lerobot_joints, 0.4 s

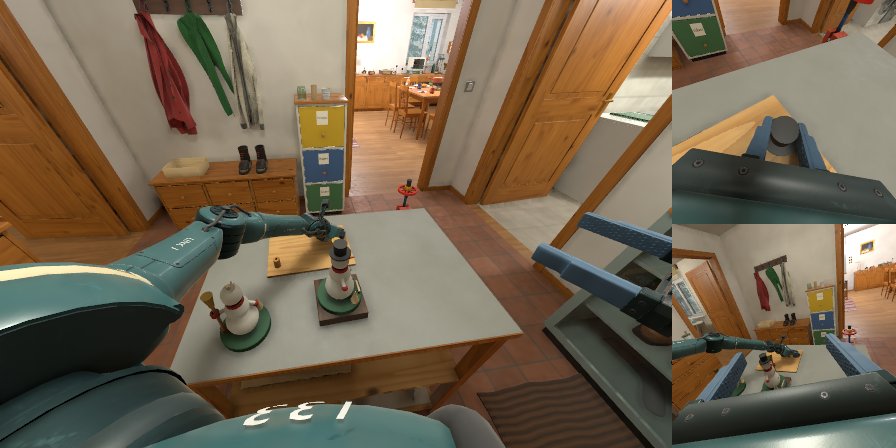R joints 18 49 -3 138 -96 45 -7, 409 -123 418, 54 84 -7, 84 -55 -2, 110. L joints 67 33 -103 43 -91 9 7, 710 332 32, 76 -12 -64, -16 -99 0, 32. Torso joints 475. Base. Camera 106 39 596, 70 35 -62, 45 -89 0
{"right_j1.pos": 18.1, "right_j2.pos": 49.3, "right_j3.pos": -2.8, "right_j4.pos": 138.2, "right_j5.pos": -96.1, "right_j6.pos": 44.6, "right_j7.pos": -6.6, "right_grip.pos": 100, "left_j1.pos": 66.9, "left_j2.pos": 33.3, "left_j3.pos": -102.9, "left_j4.pos": 42.9, "left_j5.pos": -90.7, "left_j6.pos": 8.6, "left_j7.pos": 6.9, "left_grip.pos": 29, "t1.pos": 475.2, "forward.pos": 0.0, "left.pos": 0.0, "turn_left.pos": 0.0}

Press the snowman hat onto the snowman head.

{"right_j1.pos": 18.0, "right_j2.pos": 49.3, "right_j3.pos": -2.7, "right_j4.pos": 138.2, "right_j5.pos": -96.1, "right_j6.pos": 44.6, "right_j7.pos": -6.5, "right_grip.pos": 100, "left_j1.pos": 69.9, "left_j2.pos": 35.9, "left_j3.pos": -105.5, "left_j4.pos": 48.0, "left_j5.pos": -100.9, "left_j6.pos": 9.4, "left_j7.pos": 19.1, "left_grip.pos": 0, "t1.pos": 475.2, "forward.pos": 0.0, "left.pos": 0.1, "turn_left.pos": 0.0}
